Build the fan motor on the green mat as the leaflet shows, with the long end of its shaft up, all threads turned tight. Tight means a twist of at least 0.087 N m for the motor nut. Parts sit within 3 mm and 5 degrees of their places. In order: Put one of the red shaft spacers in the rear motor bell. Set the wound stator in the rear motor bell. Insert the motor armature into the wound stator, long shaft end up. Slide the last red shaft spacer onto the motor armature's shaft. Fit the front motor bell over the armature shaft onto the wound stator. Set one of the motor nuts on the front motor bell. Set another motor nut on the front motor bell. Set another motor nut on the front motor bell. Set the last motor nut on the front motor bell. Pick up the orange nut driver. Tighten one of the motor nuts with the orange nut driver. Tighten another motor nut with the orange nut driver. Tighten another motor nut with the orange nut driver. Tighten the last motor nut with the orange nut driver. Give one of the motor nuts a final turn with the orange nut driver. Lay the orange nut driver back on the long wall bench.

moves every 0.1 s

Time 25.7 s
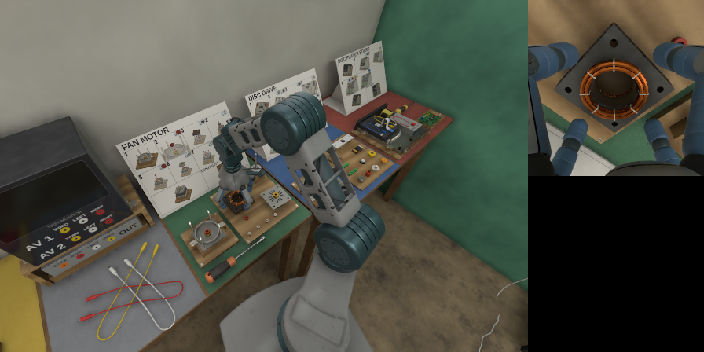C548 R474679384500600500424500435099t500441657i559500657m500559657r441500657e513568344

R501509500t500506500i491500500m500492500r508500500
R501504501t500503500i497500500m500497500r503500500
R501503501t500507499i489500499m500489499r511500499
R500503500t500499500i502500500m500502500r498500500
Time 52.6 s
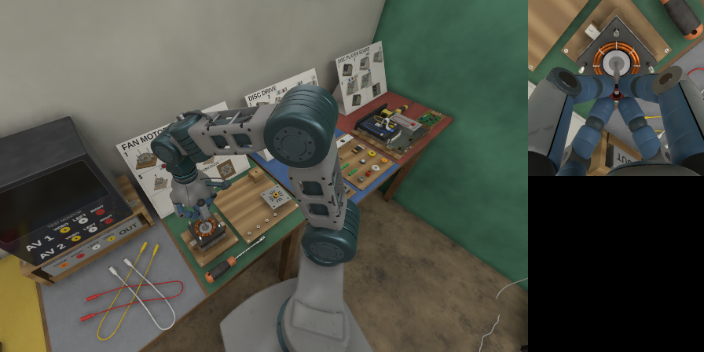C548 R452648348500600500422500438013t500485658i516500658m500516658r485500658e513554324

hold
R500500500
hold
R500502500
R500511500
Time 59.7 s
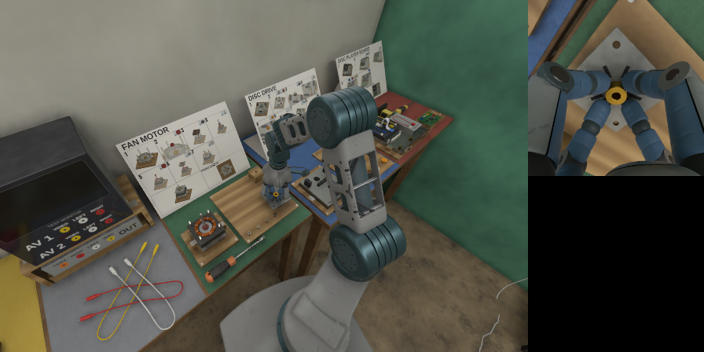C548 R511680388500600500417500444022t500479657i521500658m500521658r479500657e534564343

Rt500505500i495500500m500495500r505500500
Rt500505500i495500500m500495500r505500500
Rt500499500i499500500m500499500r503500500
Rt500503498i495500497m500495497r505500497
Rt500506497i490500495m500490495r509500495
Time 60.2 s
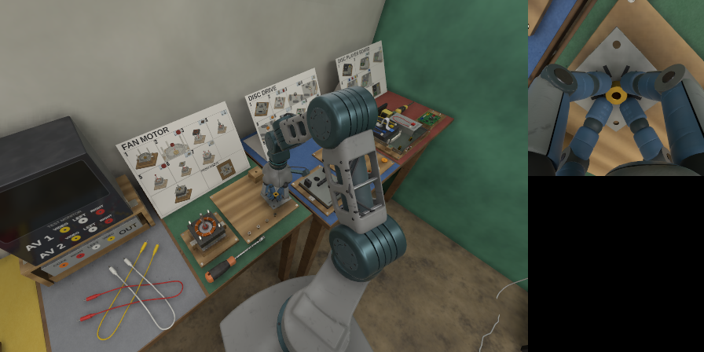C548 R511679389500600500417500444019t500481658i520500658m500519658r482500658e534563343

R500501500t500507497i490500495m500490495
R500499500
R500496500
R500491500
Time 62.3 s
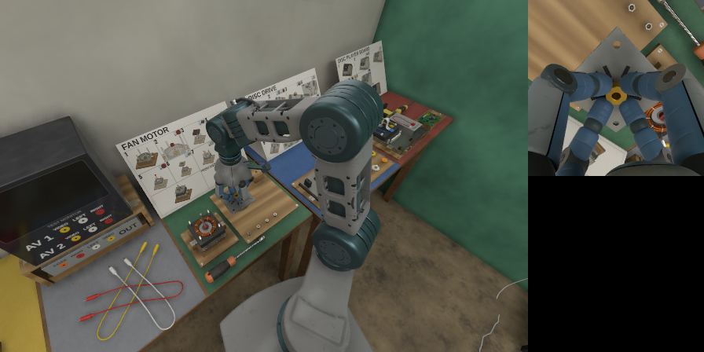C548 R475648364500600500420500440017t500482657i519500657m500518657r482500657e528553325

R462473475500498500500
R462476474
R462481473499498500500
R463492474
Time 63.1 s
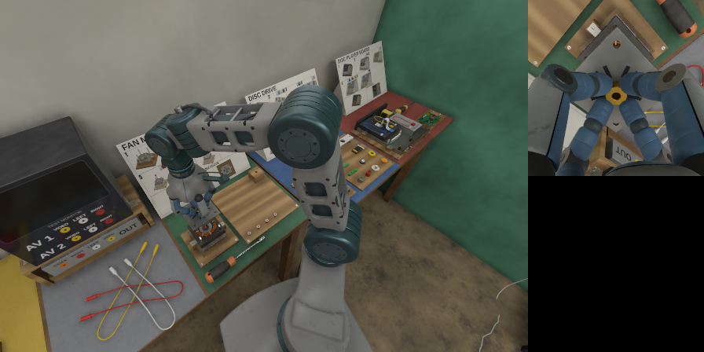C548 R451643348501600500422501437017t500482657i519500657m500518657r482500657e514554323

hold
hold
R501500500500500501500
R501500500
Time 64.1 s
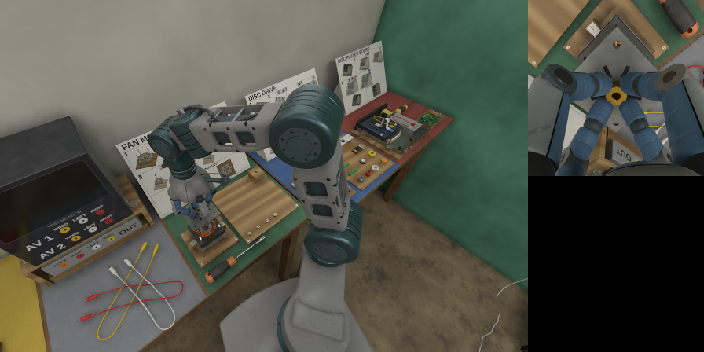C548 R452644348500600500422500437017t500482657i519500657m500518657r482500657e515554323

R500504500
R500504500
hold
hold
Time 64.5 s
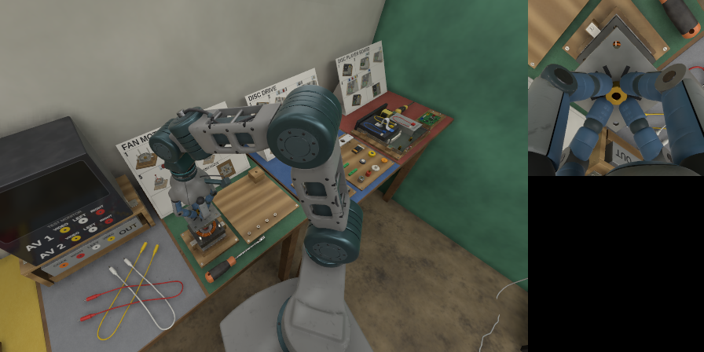C548 R452645348500600500422500437017t500482657i519500657m500518657r482500657e515554323

hold
R500513500
R500527500
R500532500
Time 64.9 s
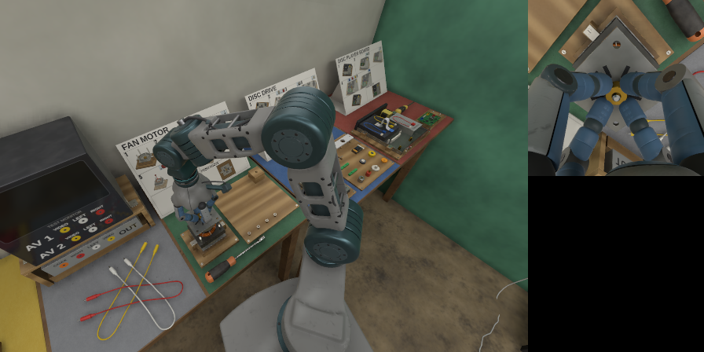C548 R452653348500600500422500437017t500482657i519500657m500518657r482500657e513555324

R500527500
R501518500
R500510500
R500504500
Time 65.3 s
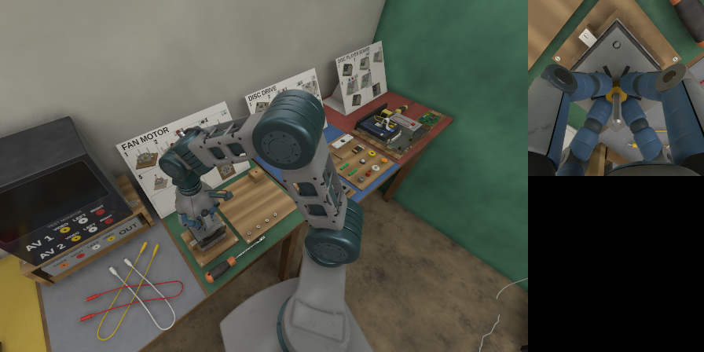C548 R452660348500600500422500437017t500482657i519500657m500518657r482500657e509557326

hold
Rm501491496
Rm501491496
R500500500m501491496
R500503500m501491496
R500506500m501491496
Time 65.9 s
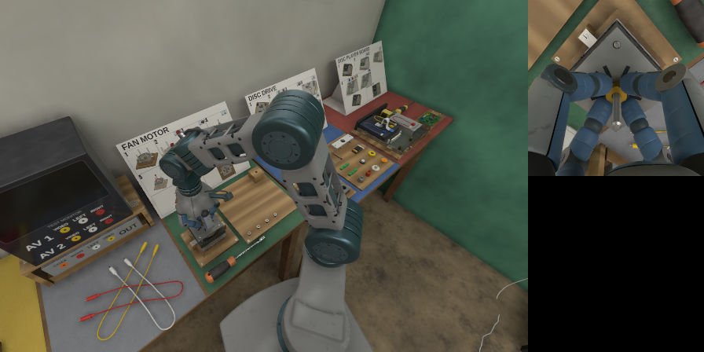C548 R452661348500600500422500437017t500482657i519500657m500518657r482500657e509557326

R500505500m501491496
Rm501491496
Rm501491496
Rm501491496
R500500500t500504498i493500497m501493497r506500497
Rt500501499i498500499m500498499r502500499
Rt500499500i501500500m500501500r499500500
Rt500497500i503500500m500503500r497500500
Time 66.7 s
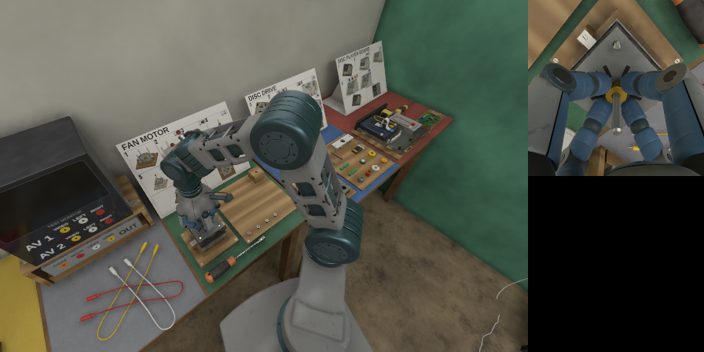C548 R452662348500600500422500437020t500480657i520500658m500519658r481500658e508558326

Rt500496500i504500500m500504500r496500500
hold
hold
hold
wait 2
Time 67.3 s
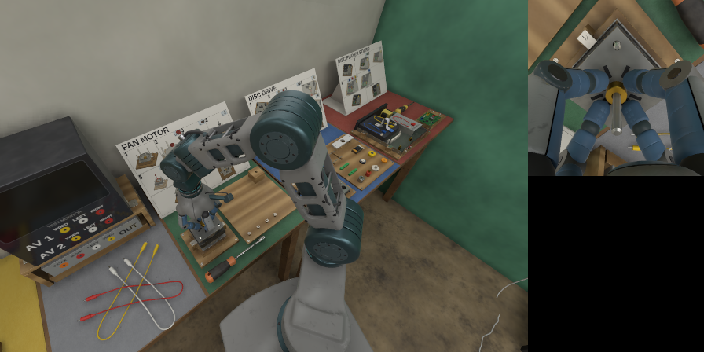C548 R452662348500600500422500437027t500477657i523500657m500522657r478500657e508558326

R500485500t500501499i498500499m500498499r502500499
R501469500t500504498i493500497m500493497r507500497
R505459502t500506498i491500496m500490496r510500496
R513461505t500502501i498500501m500499501r501500501
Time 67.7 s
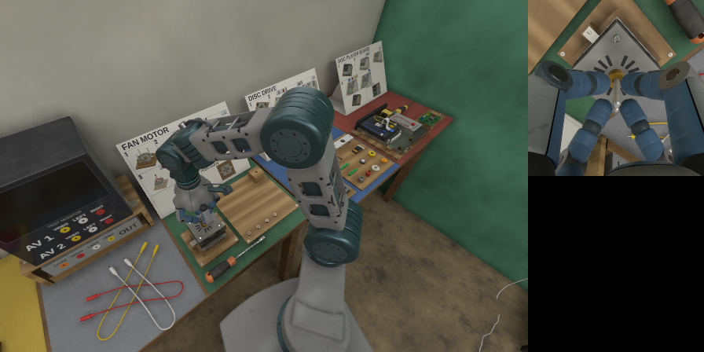C548 R452651348499600500422500437018t500480656i518500655m500517655r483500655e513555324

R527479511t500499501i500500501m500500501r500500501
R541499516t500499502i503500503m500504503r496500503
R548515518t500502499i498500499m500498499r502500499
R549522518t500499501i502500501m500501501r499500501
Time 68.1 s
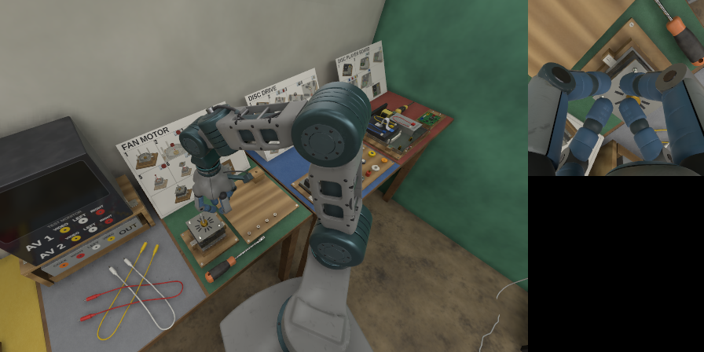C548 R468648354499600500422500437019t500480657i519500657m500518657r482500657e525553322

R548525518t500500501i501500500m500501500r499500500
R548525518t500499501i502500501m500502501r498500501
R547525518
R547525518
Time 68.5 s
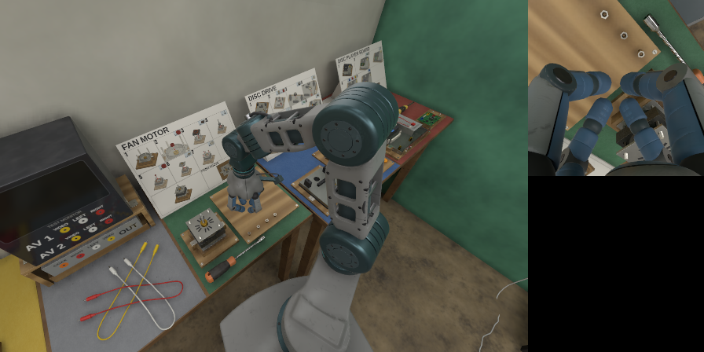C548 R488659361499600500422500437020t500480658i520500657m500519657r481500657e533553323

R547526518
R546525517
R537525513e509508510
R525523509e504508511
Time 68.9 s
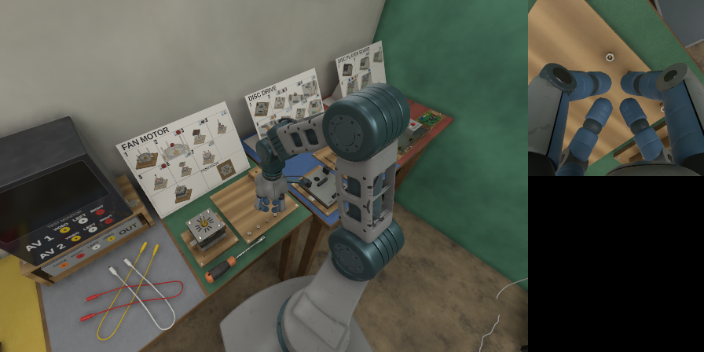C548 R507670368499600500422499437020t500480658i520500657m500519657r481500657e538555327

R513514505e501507508
R504505501
hold
hold
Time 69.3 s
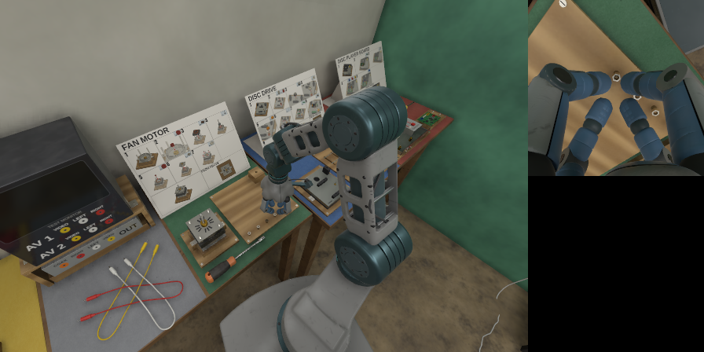C548 R510674369500600500422500437020t500480658i520500657m500519657r481500657e538557329

R499516500
R499530500500499500500
R500529500
R500518499500499500500
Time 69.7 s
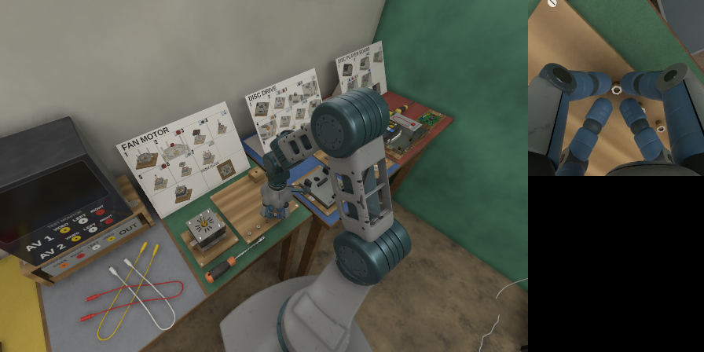C548 R510684369500600500423500436020t500480658i520500657m500519657r481500657e534560334

R500508499
R500502500
hold
Rt500505500i495500500m500495500r505500500
hold
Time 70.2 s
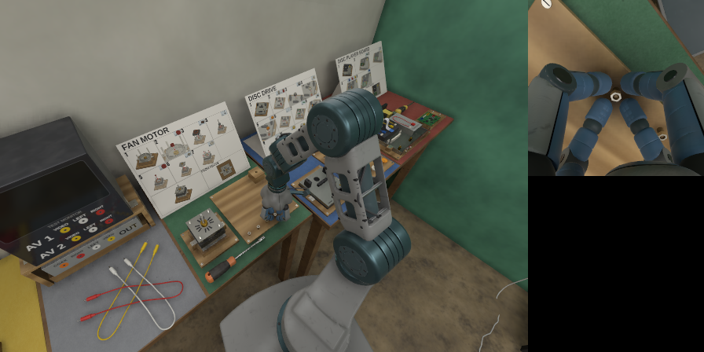C548 R510685369500600500423500436018t500481658i519500657m500518657r482500657e533561335

Rt500505500i495500500m500495500r505500500
Rt500505500i495500500m500495500r505500500
Rt500505500i495500500m500495500r505500500
Rt500505500i499500500m500497500r501500500
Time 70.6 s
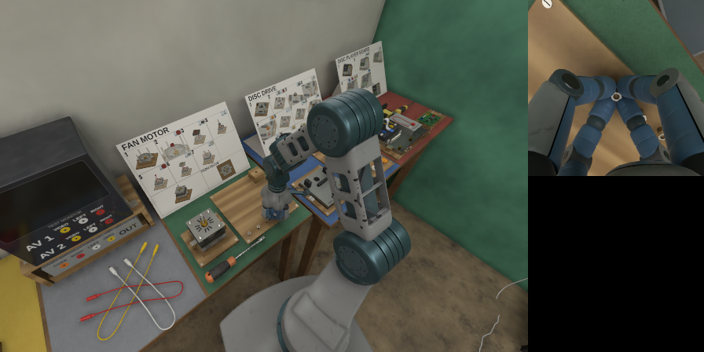C548 R510685369500600500423500436007t500487658i514500658m500513658r486500658e533561335

Rt500503498i495500497m500496497r505500497
Rt500504497i493500496m500493496r507500496
hold
R500498500t500503498
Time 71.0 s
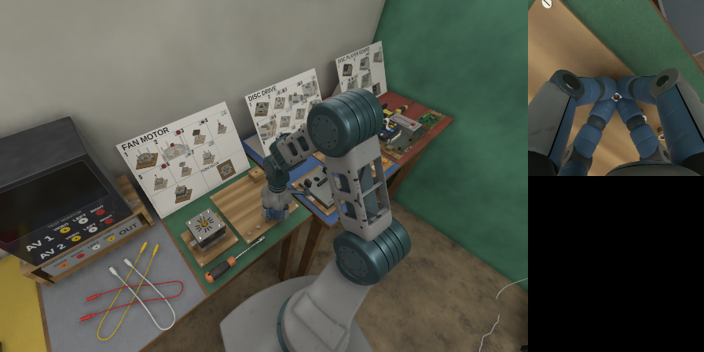C548 R510685369500600500423500436006t500488657i514500658m500513658r487500658e533561335

R500495500i494500497m500494497r506500497
R500492500
R500493500
R500496500
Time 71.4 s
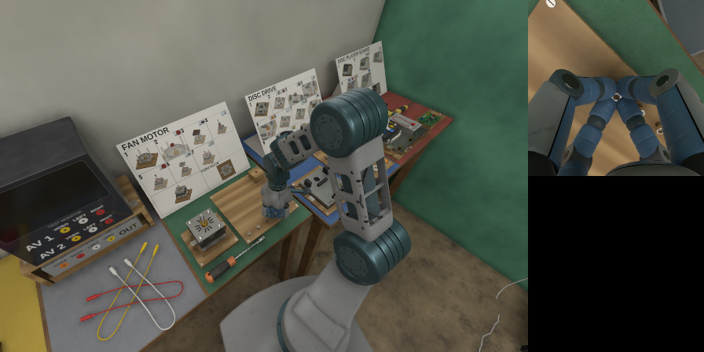C548 R510683369500600500423500436006t500488657i514500657m500513657r487500658e534560334

hold
hold
R481487497
R461475493
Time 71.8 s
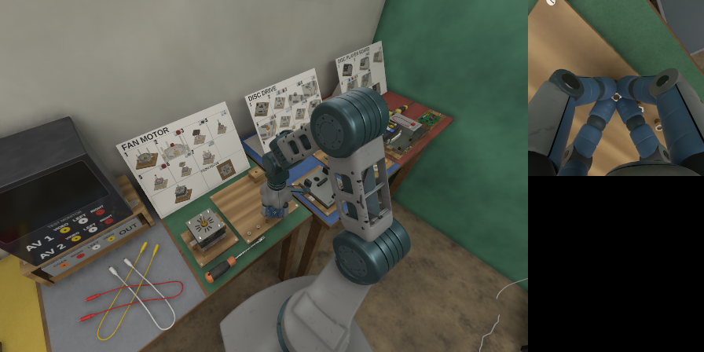C548 R507681369500600500423500436006t500488657i514500657m500513657r487500658e533559332

R452469491
R452470492
R453470493500501500500
R453470492
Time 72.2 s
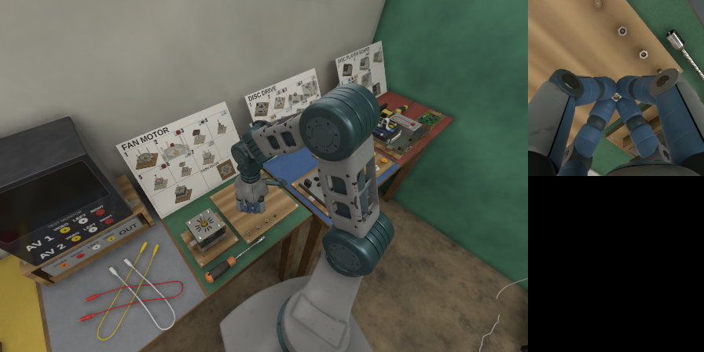C548 R487668366500600500423500437006t500488657i514500657m500513657r487500658e528556328

R452471491
R452474492
R449484492
R449494491499501500500
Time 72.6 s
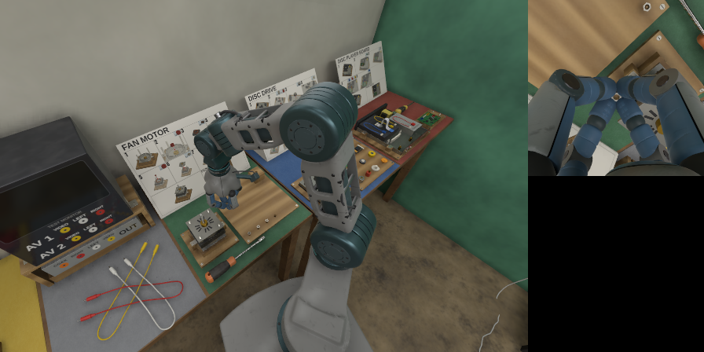C548 R466657362500600500423500437006t500488657i514500657m500513657r487500658e518555328

R458507493
R471515495e477512506
R486512497
hold
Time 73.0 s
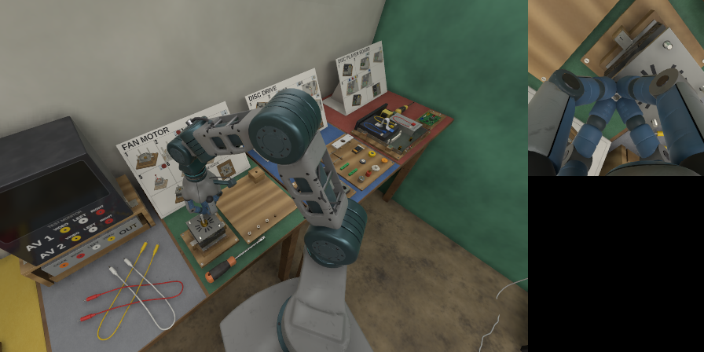C548 R453661360501600500422500437006t500488657i514500657m500513657r487500658e508560331

hold
hold
hold
R500501501
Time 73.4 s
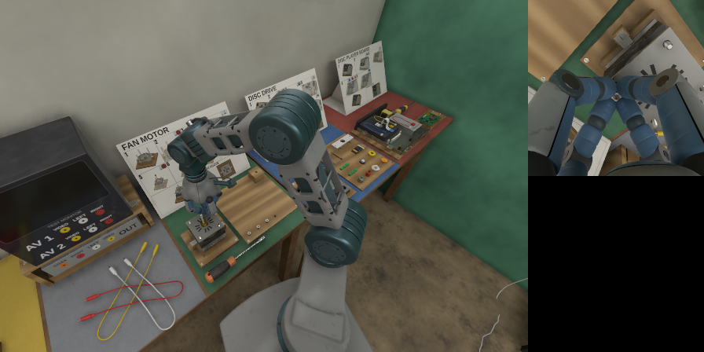C548 R453661360500600500422500437006t500488657i514500657m500513657r487500658e508560331

R500502501
R500503500
R500503500
R500502500
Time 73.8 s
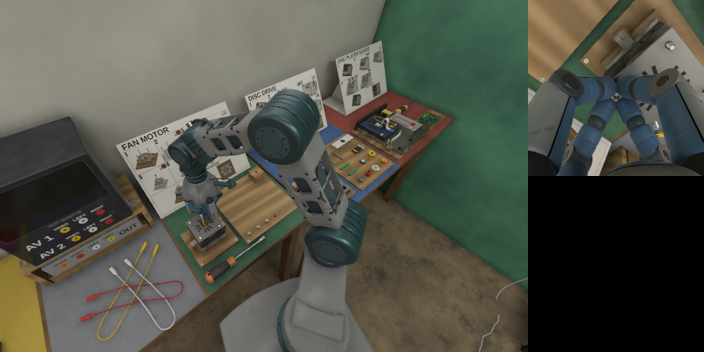C548 R453662360500600500422500437006t500488657i514500657m500513657r487500658e508560331

hold
hold
Rt500501499i497500498m500497498r503500498
Rt500501500i501500500m500501500r501500500
Rt500498500i502500500m500502500r498500500
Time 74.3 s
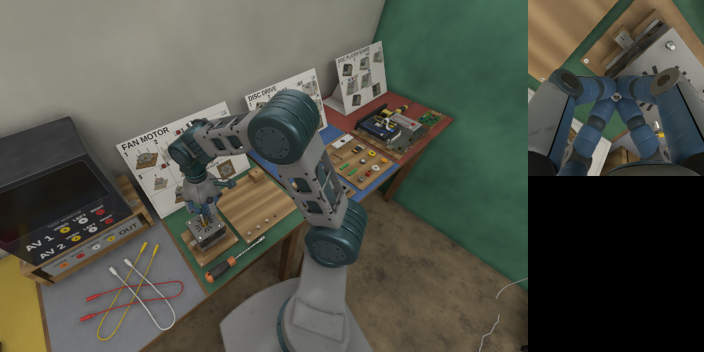C548 R453662360500600500422500437007t500487658i514500657m500513657r486500658e508560331

Rt500496500i504500500m500504500r496500500
Rt500491500i508500500m500508500r492500500
Ri509500500m500509500
Rt500495500i508500500m500508500r495500500
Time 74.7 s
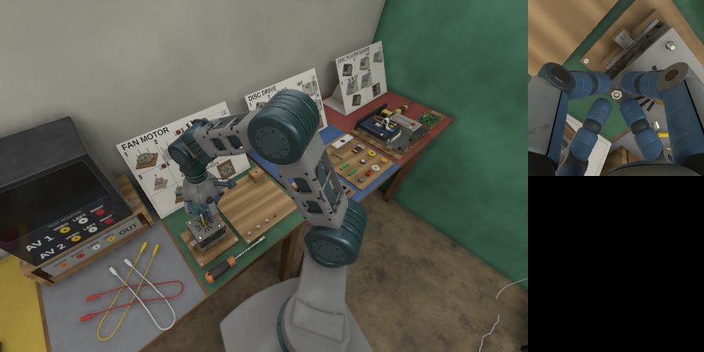C548 R453662360500600500422500437023t500479658i522500657m500521657r480500658e508560331

Rt500499500i506500500
Ri501500500m500501500
Ri499500500m500499500
Ri498500500
R500499500i498500500
R500495500m500499500
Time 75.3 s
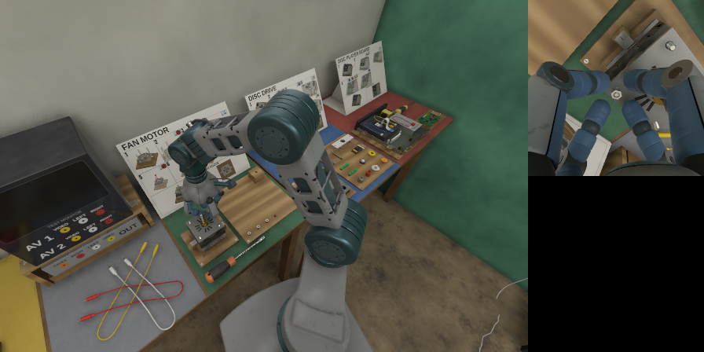C548 R453662360500600500422500437025t500478657i523500657m500522657r478500658e508560331

R500489500i498500500
R500488500
R500493500
hold
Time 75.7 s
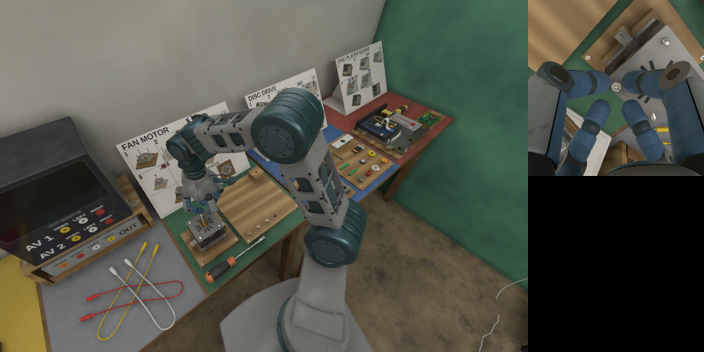C548 R453658360500600500422500437024t500478657i521500657m500522657r478500658e509559330

hold
R520497501r501500500
R541495503t500503499i496500499m500496499r506500498
R554498504t500502500i498500501m500498501r502500500
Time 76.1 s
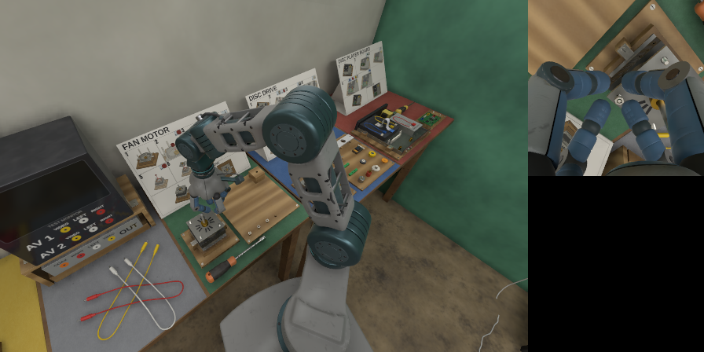C548 R461657361500600500422500437023t500479657i521500657m500521657r479500657e516557328

R555505504t500503499i497500499m500497499r504500498
R553514504t500499500i501500500m500501500r499500500
R552521504t500500501m500500501
R551524504t500499501i501500501m500501501r498500501
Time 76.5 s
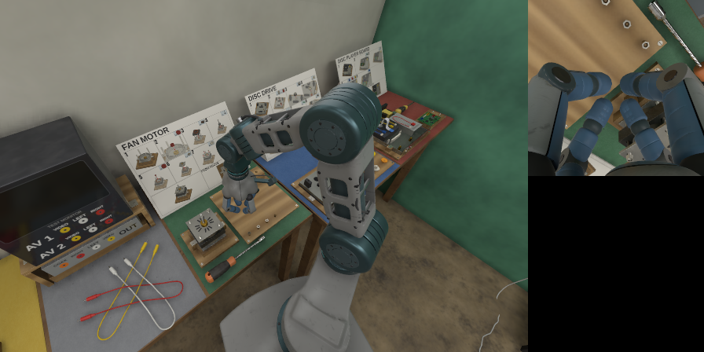C548 R484663362499600500422499437020t500480657i519500657m500520657r481500657e529554325

R549525504r499500501
R540525503
R528523502
R513514501
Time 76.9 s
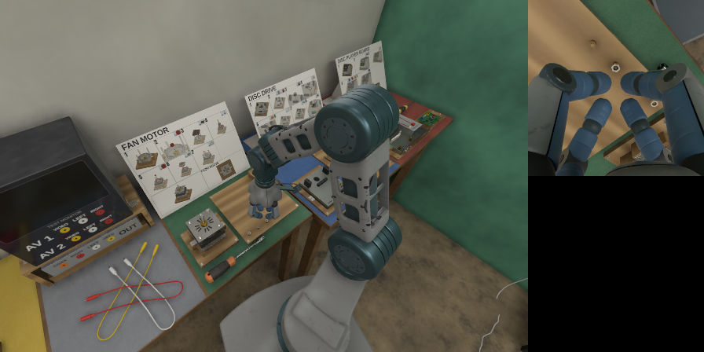C548 R501673363499600500422499437021t500480658i520500658m500520658r480500657e534555327

R504505500
hold
hold
R500516500
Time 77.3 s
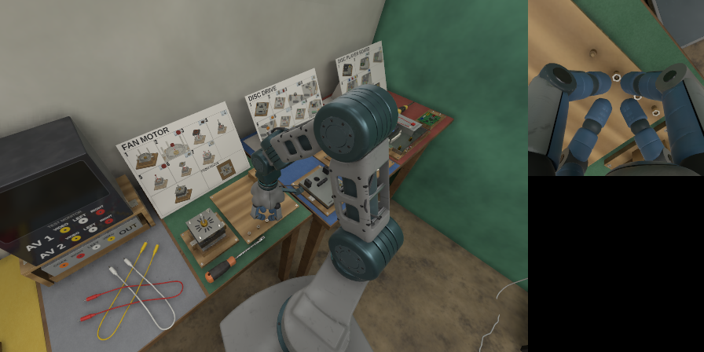C548 R502674363500600500422500437021t500480658i520500658m500520658r480500657e534556327

R500530499500499500500
R500528499
R500517499
R500508499
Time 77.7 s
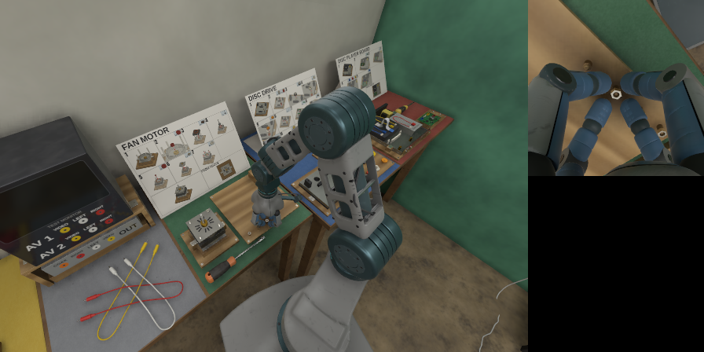C548 R502685363500600499423500437021t500480658i520500658m500520658r480500657e529560333

hold
hold
Rt500505500i495500500m500495500r505500500
hold
Rt500505500i495500500m500495500r505500500
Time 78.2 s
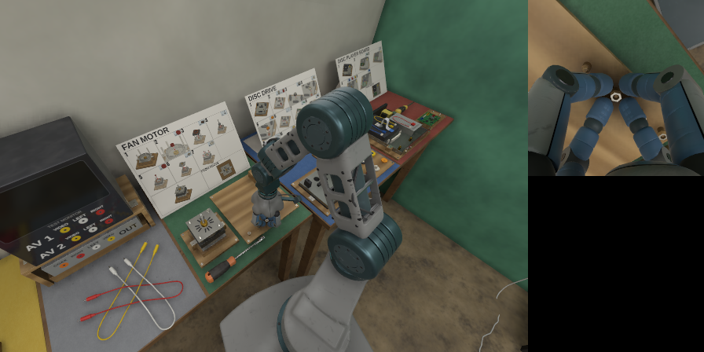C548 R502685363500600500422500437014t500484658i517500658m500517658r483500658e528560333

R500501500t500505500i495500500m500495500r505500500
Rt500505500i495500500m500495500r505500500
Rt500505500i499500500m500495500r501500500
Rt500502499i496500498m500497498r504500498
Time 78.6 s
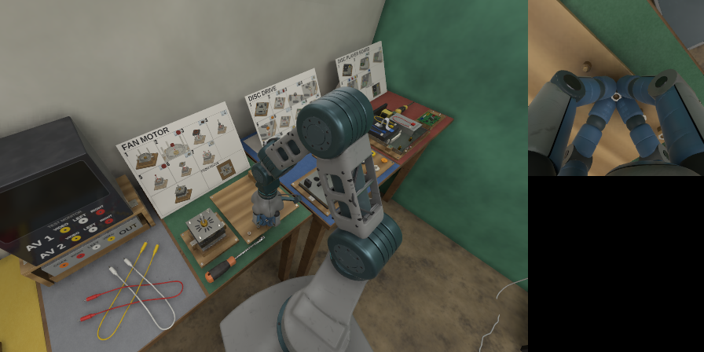C548 R502685363500600500423500437007t500488659i514500658m500513659r486500658e528560333

Rt500504497i492500496m500493496r508500496
hold
R500499500i493500496r507500496
R500497500
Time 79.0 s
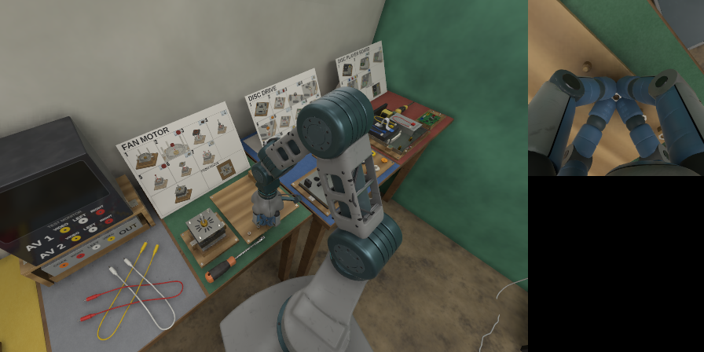C548 R502685363500600500423500437006t500488657i513500658m500513658r487500658e529560333

R500494500
R500492500
R500494500
hold
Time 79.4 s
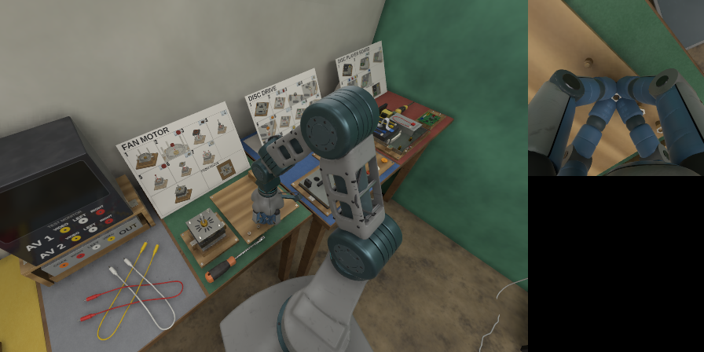C548 R502682363500600500423500437006t500488657i513500657m500513658r487500657e530558332

hold
R483485496
R467470492
R459463491
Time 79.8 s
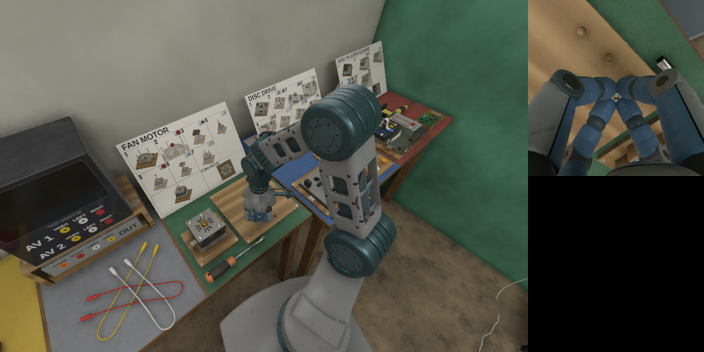C548 R494674361500600500423500437006t500488657i513500657m500513658r487500657e529556329

R460463491
R461464491
R460464491
R458465491
